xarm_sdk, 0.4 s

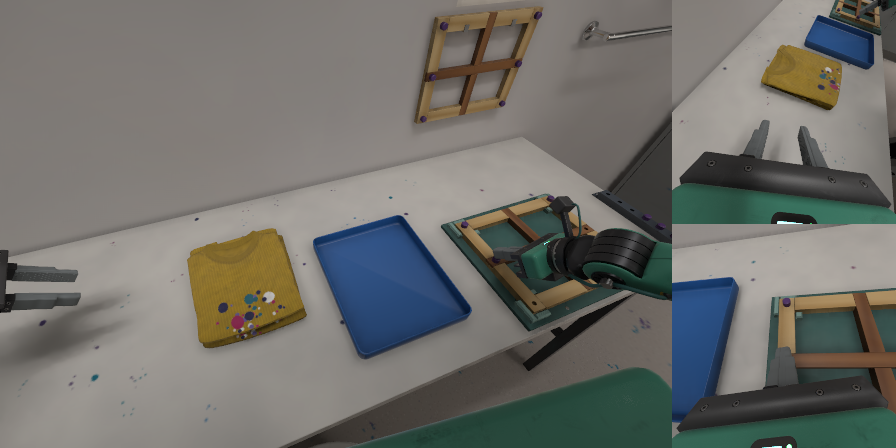R 447 -454 55, 68 19 -71, 27 -96 0, 0. L 487 346 143, 27 -68 -68, -93 -37 1, 43. Base. Camera 130 -18 571, 67 -15 -72, -22 -97 0
right.set_servo_cartesian([447.2, -454.3, 55.4, 179.6, -44.5, 16.2])
right.set_gripper_position(0)
left.set_servo_cartesian([487.4, 346.2, 142.9, 179.4, -47.3, -67.8])
left.set_gripper_position(331)
base.move(0.0, 0.0, 0.0)

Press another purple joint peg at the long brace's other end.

right.set_servo_cartesian([450.3, -485.4, 74.0, 179.7, -44.4, 15.7])
right.set_gripper_position(201)
left.set_servo_cartesian([487.6, 346.0, 142.6, 179.4, -47.3, -67.7])
base.move(0.0, 0.1, 0.0)
